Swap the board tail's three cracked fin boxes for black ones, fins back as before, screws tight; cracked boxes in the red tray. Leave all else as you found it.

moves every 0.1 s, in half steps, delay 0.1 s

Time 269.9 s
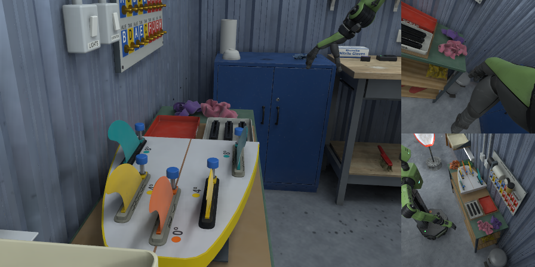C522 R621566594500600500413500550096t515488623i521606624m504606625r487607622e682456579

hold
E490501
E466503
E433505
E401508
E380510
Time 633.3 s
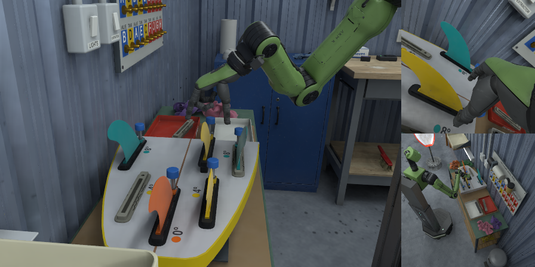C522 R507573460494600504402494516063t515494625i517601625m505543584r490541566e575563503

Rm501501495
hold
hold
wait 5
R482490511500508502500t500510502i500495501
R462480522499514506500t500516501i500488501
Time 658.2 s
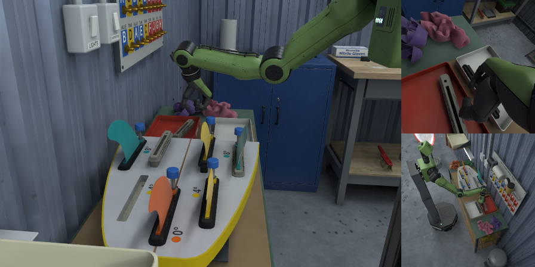C522 R494600552469595502587527542011t518528606i518565608m506543574r490540566e556548516

R540540504496548482500
R567516482493546468500
R580496462490542458500
R576486455492534457500
R555504466497522472500
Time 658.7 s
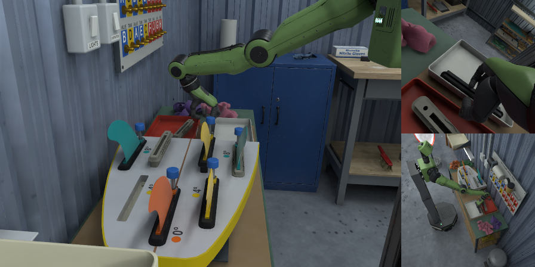C522 R507608552493599507600508499011t518528606i518565608m506543574r490540566e546537515

R529526481504510489500
R512524492
hold
hold
hold
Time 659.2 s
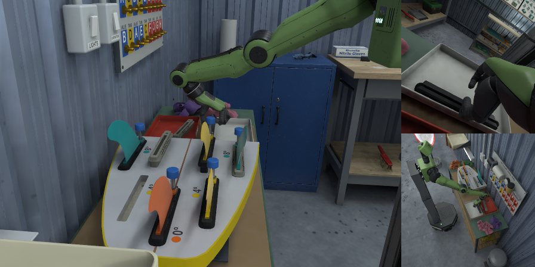C522 R515611547506600508599495489011t518528606i518565608m506543574r490540566e546538514

R496492500498498501500t499492501i499508500
R488486499496494502500t497485505i497516505
R484482499495494503500t496485507i497515507
R484484499493494504500t498490505i498509505
R482488500496496506500t499496502
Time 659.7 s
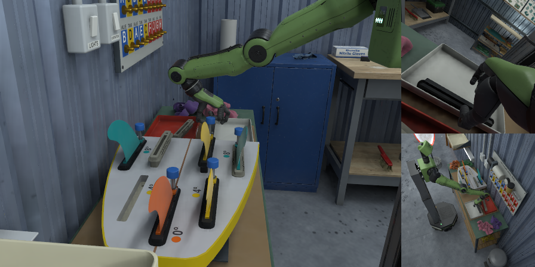C522 R513608547504600505600496493034t514513612i515581614m506543574r490540566e545537514

R480494501502496508500
R478496500502498508500t501500500
R479498499502498508500
R478498500503498510500
R480500501504498509500
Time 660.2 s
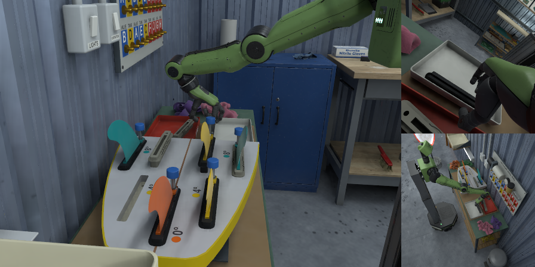C522 R507607547497600505600504496037t515511613i515583615m506543574r490540566e544535513

R480498501503500510500
R480500501502500508500
R478498500503500510500
R480498501504498509500
R487498500
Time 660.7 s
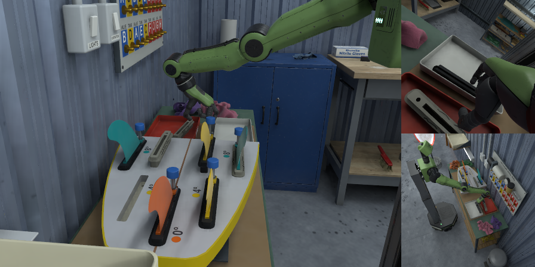C522 R501607547488599508599512496037t515511613i515583615m506543574r490540566e542533513

hold
hold
R500500500
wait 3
R500502500
hold
R500500500
hold
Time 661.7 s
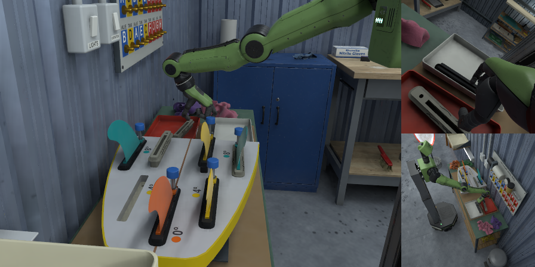C522 R500607547487599509599514497037t515511613i515583615m506543574r490540566e543534513

hold
R500510504501500502500
R501518506503500505500
R501520506504498504500
R501518502
R502516499501500502500
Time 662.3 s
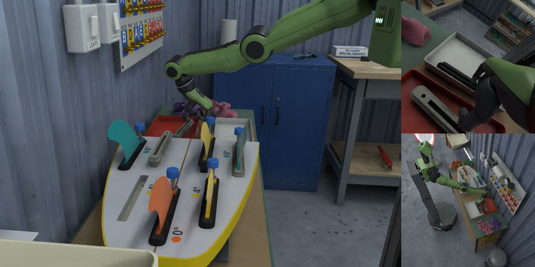C522 R500610549484598510599516498037t515511613i515583615m506543574r490540566e544536512

R499510498501500502500
R502506499
R506506499499500498500
R509506500498500496500i500501500
R513506498499500494500
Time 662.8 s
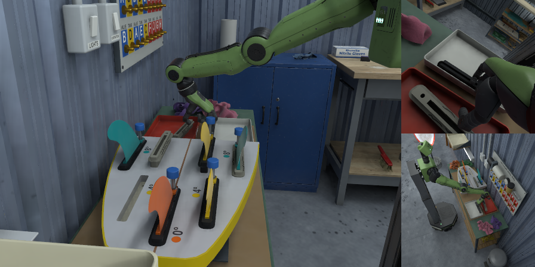C522 R501612548484598511599516498036t515511613i515581614m506543574r490540566e544536512

R515504499499502494500i500503500
R515504499497502495500i500504501
R515502499497500495500
R515500499497500495500
R515500499497500495500
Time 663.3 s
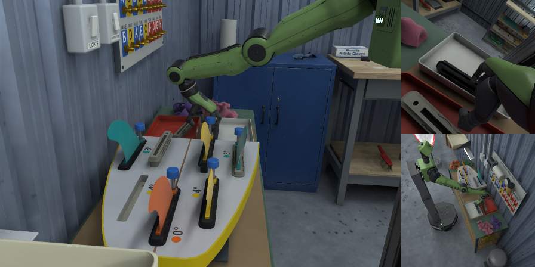C522 R505612548489599509599511497037t515511613i515583614m506543574r490540566e545537513

R513500500497502495500
R509500500
hold
R502500499500500500500i500499500
hold
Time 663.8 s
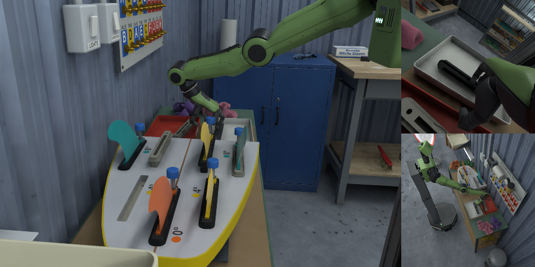C522 R507612548494599508600507496038t515511613i515584615m506543574r490540566e545537513

hold
R504498500499500498500
R509498500498500496500
R511500499498500496500
R513500500497500495500
R515500499499500494500
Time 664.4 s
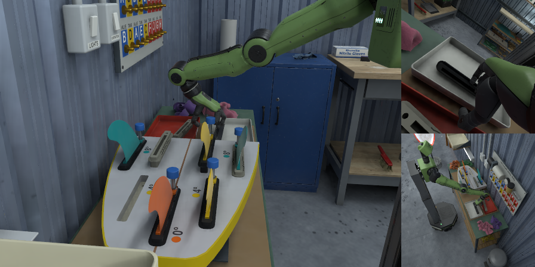C522 R510612548497600506600503496037t515511613i515583615m506543574r490540566e545537513

R513502500499500494500
R513504498
R513502498497502495500
R513504498497502495500
R511504499500500496500i500499500
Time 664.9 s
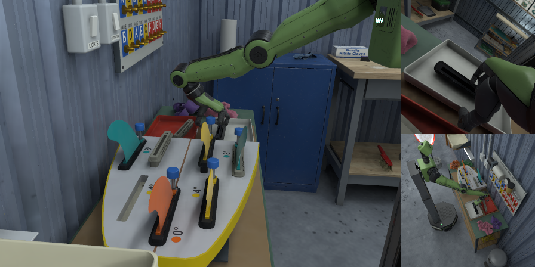C522 R513613547501600505600499496037t515511613i515583615m506543574r490540566e546538514

R511500499500500496500
R509496500
R504488500498502496500
R502484499498502496500
R500488500
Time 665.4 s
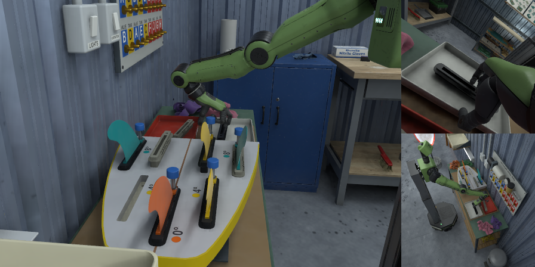C522 R515611547505600504600495495037t515511613i515582615m506543574r490540566e547539514

hold
hold
R489484501499502503500t500503496i500497494
R476470501500502504500t501512493i501489493
R468468494499502507500t502512494i502489495
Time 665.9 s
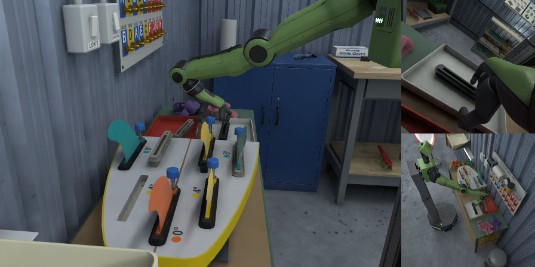C522 R514608548505600504600496494033t515513611i515579611m506543574r490540566e546537514

R469478487499500507500t501509497i501491498
R479488490t501507499i501494499
R494496496t500501500i500499500
Rt500499499i501497499m500500499r500500499
Rt501500500i500498500m499500500r500500501
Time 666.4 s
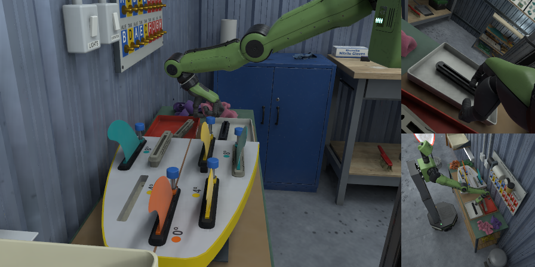C522 R508604546501600503600499494016t517525607i517568608m506543574r490540566e543534514

Rt500503500r500500501
Rt500502500i500498500r500501500 B499500498
Rt500502500i500499500r500500499 B493500490
Rt500502499i500497499m501500500 B484500476
R505498502t500501500i500501500 B479501468
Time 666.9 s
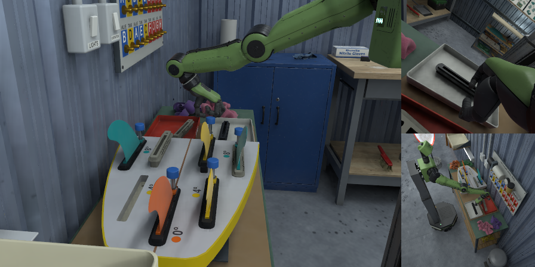C522 R514605549501600503600499491011t517528606i517565607m506543574r490540565e549534516

Ri500501500r500500501 B483500474
hold
hold
hold
hold
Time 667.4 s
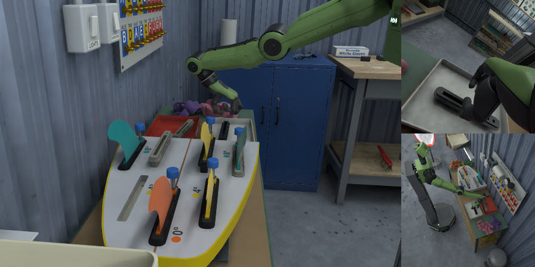C522 R525604554501600503599499486012t517528606i518566607m507543574r490540566e557534520

hold
hold
hold
hold
hold
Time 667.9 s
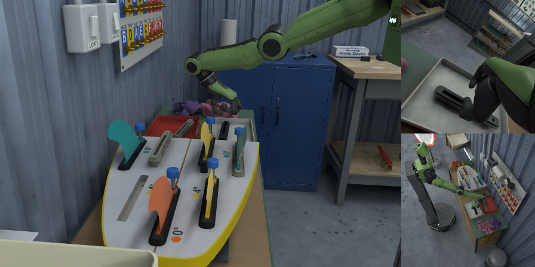C522 R524604554501600503599499486012t517528606i518566607m507543574r490540566e557534519

hold
R492504479
R481512460
R489528458502498499500
R506540471
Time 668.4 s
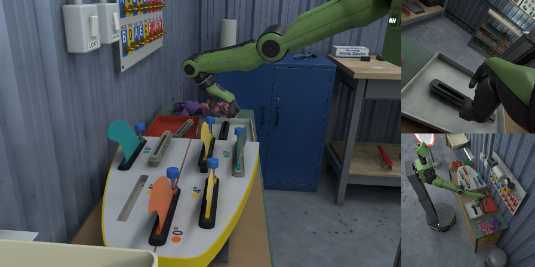C522 R522606549501600503599500486012t517528606i518566607m507543574r490540566e556534517

R512530486
R505510497
hold
hold
hold
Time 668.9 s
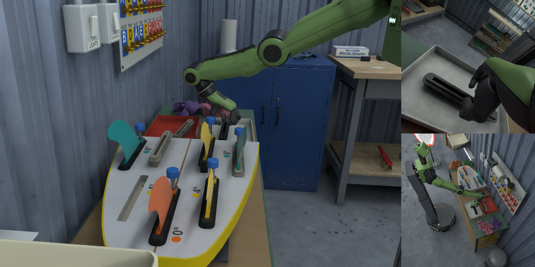C522 R524611546502600504599499487012t517528606i518566607m507543574r490540566e556537515

hold
R500508500503500501500
R500518500505500504500
R501524497505500504500
R499522498505500504500
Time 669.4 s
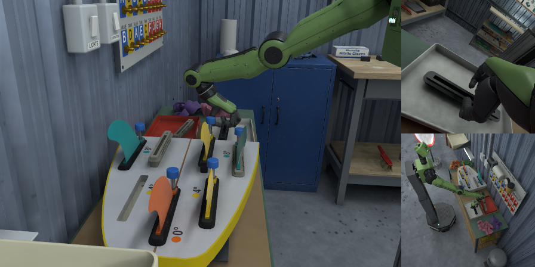C522 R524614546500600506599501487012t517528606i518566607m507543574r490540566e557539514

R500514500
hold
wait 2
Rt500505500i500496500
hold
Ri500496500
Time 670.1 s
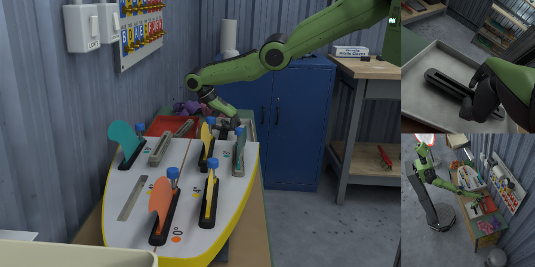C522 R524616546498600508599503487010t517529606i517565607m507543574r490540566e558540514

Ri500495500
Rt500499499i500499499r500500499
Rt501502498i501496498m500500498r500500497
Rt501507496i501493496m500500497
Rm500500497r500500497
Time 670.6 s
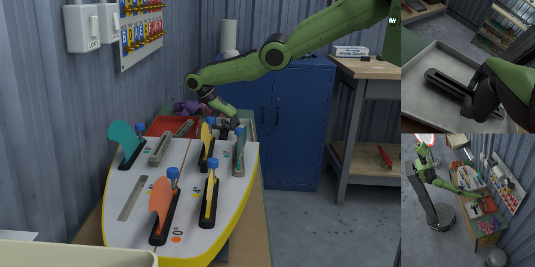C522 R524616546498600508599503487006t517531606i518561607m507543574r490540565e558540514

Rt501509496i502491496m500500497r500500497
Rm500500497r500500497
Rm500500497r500500497
Rm500500497r500501497
hold
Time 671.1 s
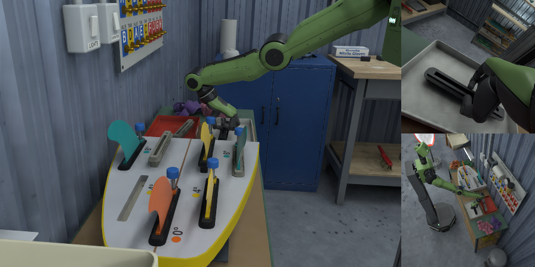C522 R524616546498600508599503487005t518532606i519561608m507543568r490540560e558540514

R500496500m500500497r500501498
R500486500499500498500
R500476500498500497500m500501498r500501498
R500468500497500495500
R498460504491498493500
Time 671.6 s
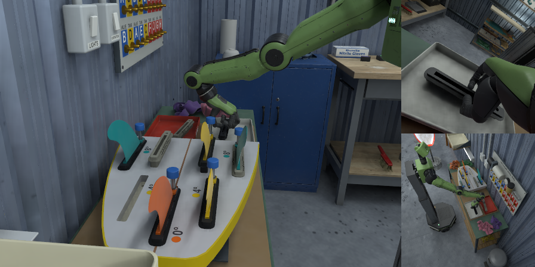C522 R524613547500600507599501487005t518532606i519561608m507544564r490542557e558540514

R493454511486494497500t500508496m500501499r500501499
R484458524484482505500
R473468540488462519500
R465474547493448527500
R466474544496444528500
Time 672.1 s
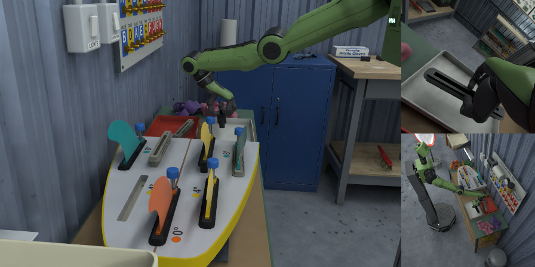C522 R520603551496600496600504502006t518532606i519561608m507545563r490543555e558537518

R467470534498442524500
R472464524503440521500
R478460513504438519500
R483456506507438515500
R485454498506438510500
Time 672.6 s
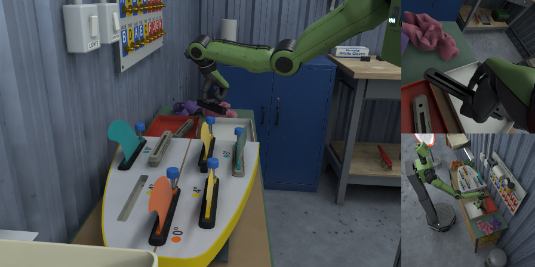C522 R511593559479597488578525558006t518532606i519561608m507545563r490543555e571547522

R488452491507438508500
R491448485510438505500
R495446475511436503500
R498444469512436500500
R500444465514438501500
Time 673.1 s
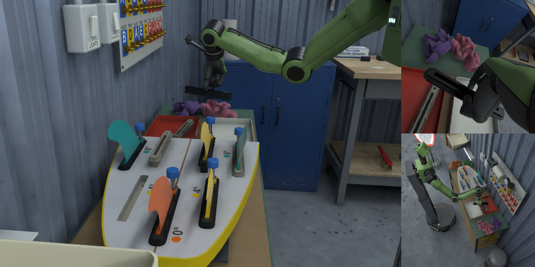C522 R509581556481597484536522591006t518532606i519561608m507545563r490543555e578552524

R502442461516438500500
R504440456518440499500
R506436452521440499500
R509434448522442501500
R509438448522448501500
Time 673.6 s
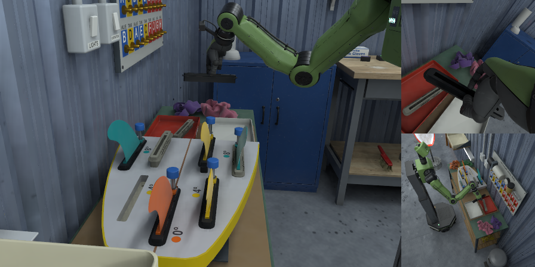C522 R510565546489599492480506598006t518532606i519561608m507545563r490543555e584555525

R505446455520456502500
R505464469514470503500
R501484486
hold
hold
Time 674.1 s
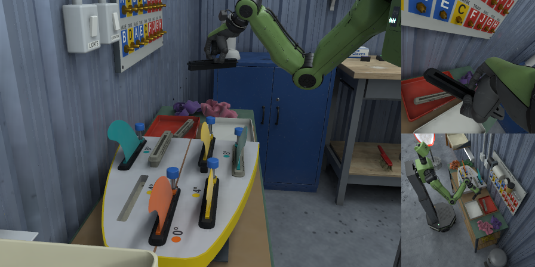C522 R512553537487599503449491586006t518532606i519561608m507545563r490543555e586556525

hold
R501500497500500500500
R502500499 B500500501
B500500506
B500500516
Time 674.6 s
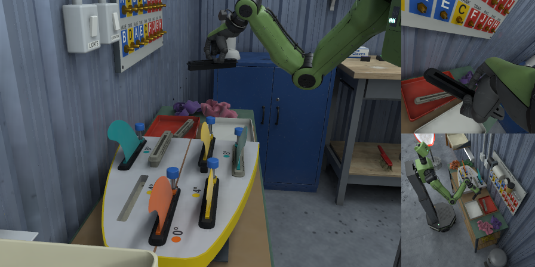C522 R512553537487599502449491586006t518532606i519561608m507545563r490543555e586557525

B500500528
R496500498 B500500540
B500500550
B500500559
R501498497 B500500565
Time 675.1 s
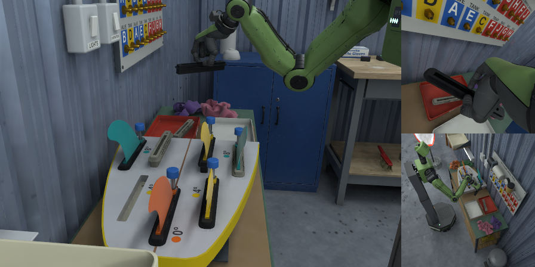C522 R501553522487599501440492579006t518532606i519561608m507545563r490543555e576557518

R501498497500498500500 B500500571
B501500576
R499500498 B501500578
Rt501508497i501490495 B501500579
B500500578
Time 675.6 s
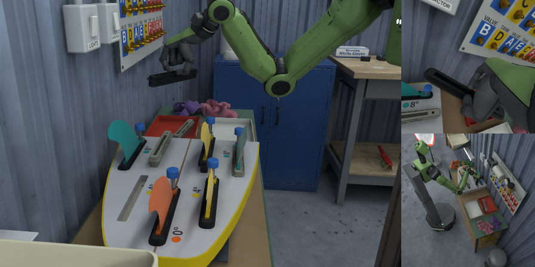C522 R482553484488599497420491560006t518532606i519561608m507545563r490543555e555557500

B500500575
B501500571
B501500564
B501500557
B500500549
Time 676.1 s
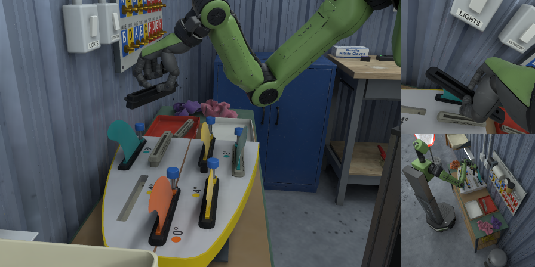C522 R475553441489599494407492536006t518532607i518561608m507545563r490543555e541557476

R502498502 B500500538
B500500527
B501500515
R500500502500502500500 B499500508
B491500514
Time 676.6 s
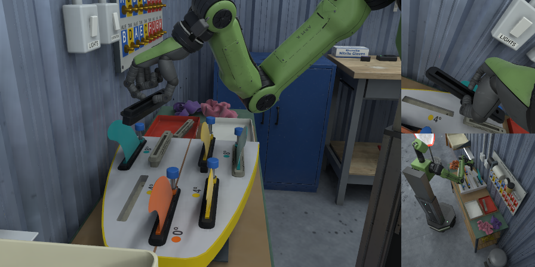C522 R476553420489599493403491523006t518532607i518561608m507545563r490543555e536556464

R502500501500500500500 B479499529
B468498545
R508494500 B460498554
B456498559
B457498560
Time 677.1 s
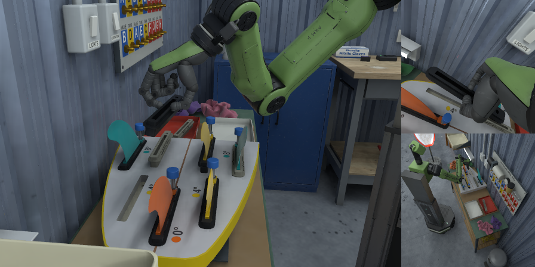C522 R488553407491599492401492510006t518532607i518561608m507545563r490543555e542556459

B461498556
B469499546
B480499530
R498502499 B492500513
hold
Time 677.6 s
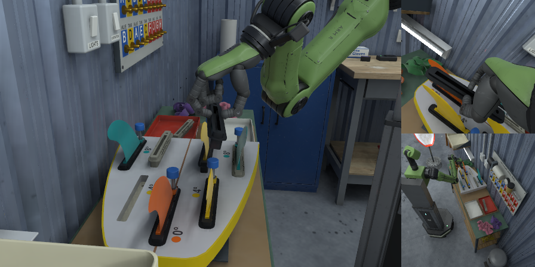C522 R509553396492599490401491492006t518532607i518561608m507545563r490543555e553556456

R495504497
hold
hold
hold
hold
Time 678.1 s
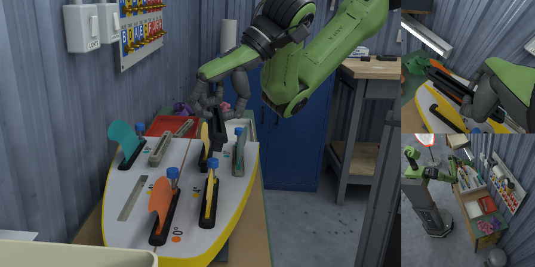C522 R508553395492599490401491492006t518532607i518561608m507545563r490543555e552556456

hold
hold
hold
R480510494501510491500
R454522487502520482500t499509496
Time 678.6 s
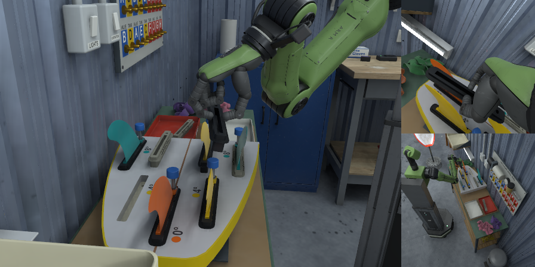C522 R508554395493599490401492493006t518532607i518561608m507545563r490543555e552556454

R427524484503528481500
R409520489501530484500
R403518502501526491500
R406524516501518498500
R414538526503510502500
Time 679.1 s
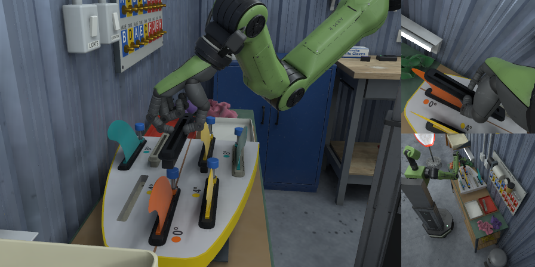C522 R490559392505600492401507514006t517532607i518561608m507545563r490543555e546548446

R423554531508502503500
R437562542516490501500
R452568552523482498500
R465570554523480498500
R478570545519482496500
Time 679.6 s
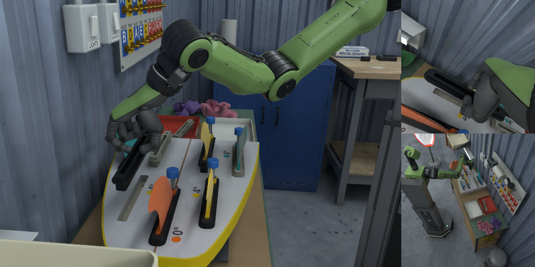C522 R471574402507600504401506513006t517532607i518561608m507545563r490543555e542544449

R490560527511490498500
R498548511
R501526503
R502508501499500502500
hold
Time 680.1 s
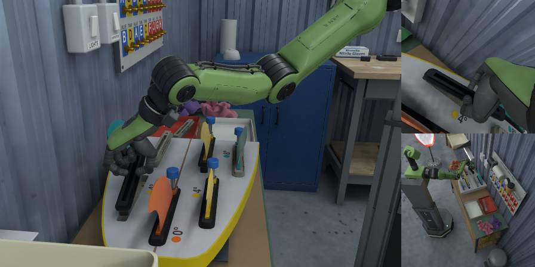C522 R468588408508599513400507505006t517532607i518561608m507545563r490543555e543546451

hold
hold
hold
R501498498
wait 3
R501502498
R502506497497504501500
R504508498494508501500
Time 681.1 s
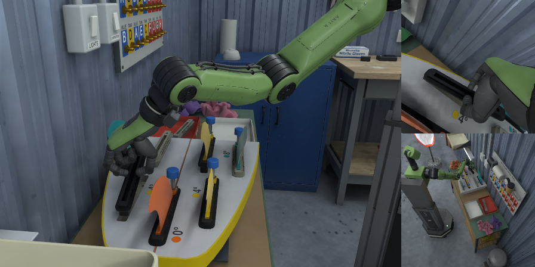C522 R468588408507599512400507505006t517532607i518561608m507545563r490543555e544547451

R504508498
R501508498497502501500
R498510499
R497510501
R497508501
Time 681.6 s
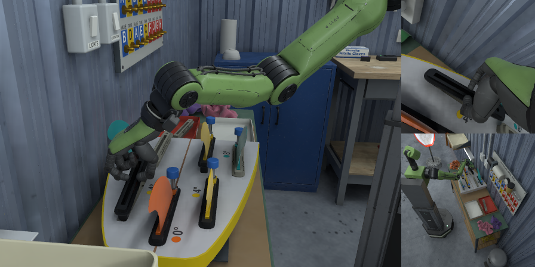C522 R468591408507599509401506509006t517532607i518561608m507545563r490543555e544547452

R500506500
R503508499
R503510499499500502500
R500510500
R500510500
